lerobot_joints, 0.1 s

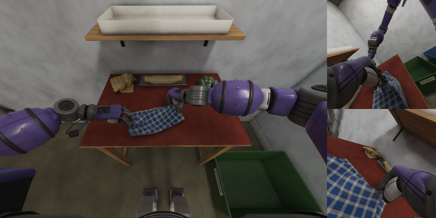R joints 80 42 -98 108 27 -43 60, 473 -45 93, 13 8 -99, 83 53 15, 0, tips 16 42 122, 21 56 125, 4 56 124, -13 52 121. L joints 28 68 -42 109 129 -44 -84, 341 158 123, 9 -46 -88, -17 87 -47, 0, tips 14 -49 123, 26 -47 124, 4 -51 127, -13 -47 122. Torso joints 522. Base. Head 0 54. Camera 97 0 568, 58 0 -81, 0 -100 0
{"right_j1.pos": 79.8, "right_j2.pos": 41.6, "right_j3.pos": -97.9, "right_j4.pos": 107.8, "right_j5.pos": 26.5, "right_j6.pos": -43.3, "right_j7.pos": 60.5, "right_grip.pos": 0, "right_thumb_x.pos": 16.1, "right_thumb_y.pos": 41.6, "right_thumb_z.pos": 122.2, "right_index_x.pos": 21.3, "right_index_y.pos": 56.5, "right_index_z.pos": 125.0, "right_middle_x.pos": 4.4, "right_middle_y.pos": 55.9, "right_middle_z.pos": 124.3, "right_ring_x.pos": -12.6, "right_ring_y.pos": 52.1, "right_ring_z.pos": 121.2, "left_j1.pos": 27.5, "left_j2.pos": 67.7, "left_j3.pos": -41.7, "left_j4.pos": 109.0, "left_j5.pos": 129.5, "left_j6.pos": -43.8, "left_j7.pos": -84.5, "left_grip.pos": 0, "left_thumb_x.pos": 13.8, "left_thumb_y.pos": -49.4, "left_thumb_z.pos": 123.3, "left_index_x.pos": 25.7, "left_index_y.pos": -46.6, "left_index_z.pos": 124.5, "left_middle_x.pos": 3.7, "left_middle_y.pos": -50.8, "left_middle_z.pos": 127.1, "left_ring_x.pos": -12.7, "left_ring_y.pos": -47.2, "left_ring_z.pos": 122.0, "t1.pos": 522.1, "forward.pos": 0.0, "left.pos": 0.0, "turn_left.pos": 0.0, "pan.pos": -0.1, "tilt.pos": 54.3}

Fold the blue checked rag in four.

{"right_j1.pos": 78.2, "right_j2.pos": 45.7, "right_j3.pos": -95.2, "right_j4.pos": 115.3, "right_j5.pos": 22.1, "right_j6.pos": -49.1, "right_j7.pos": 65.4, "right_grip.pos": 0, "right_thumb_x.pos": 17.1, "right_thumb_y.pos": 56.5, "right_thumb_z.pos": 116.0, "right_index_x.pos": 20.3, "right_index_y.pos": 45.1, "right_index_z.pos": 120.7, "right_middle_x.pos": 3.9, "right_middle_y.pos": 51.9, "right_middle_z.pos": 122.4, "right_ring_x.pos": -12.6, "right_ring_y.pos": 52.0, "right_ring_z.pos": 121.2, "left_j1.pos": 26.9, "left_j2.pos": 69.1, "left_j3.pos": -41.7, "left_j4.pos": 111.2, "left_j5.pos": 128.8, "left_j6.pos": -41.4, "left_j7.pos": -83.0, "left_grip.pos": 0, "left_thumb_x.pos": 17.3, "left_thumb_y.pos": -68.0, "left_thumb_z.pos": 114.9, "left_index_x.pos": 19.7, "left_index_y.pos": -35.9, "left_index_z.pos": 119.9, "left_middle_x.pos": 4.8, "left_middle_y.pos": -40.3, "left_middle_z.pos": 121.4, "left_ring_x.pos": -12.7, "left_ring_y.pos": -47.8, "left_ring_z.pos": 122.0, "t1.pos": 522.1, "forward.pos": 0.0, "left.pos": 0.1, "turn_left.pos": 0.0, "pan.pos": -0.1, "tilt.pos": 54.3}
